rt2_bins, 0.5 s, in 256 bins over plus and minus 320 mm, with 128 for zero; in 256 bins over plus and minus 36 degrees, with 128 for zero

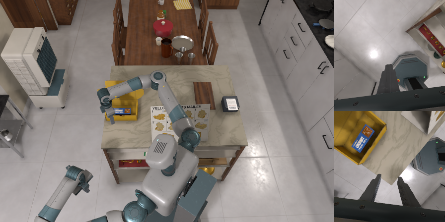R 627 -171 235, 0 0 -100, -91 42 0, 50. L 435 261 186, 0 0 -100, 0 -100 0, 0. Base. Camera -163 386 1637, 30 -49 -82, -82 -57 3

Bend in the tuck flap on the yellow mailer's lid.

0 128 128 128 128 128 128 155 128 128 128 128 128 128 255 152 154 85
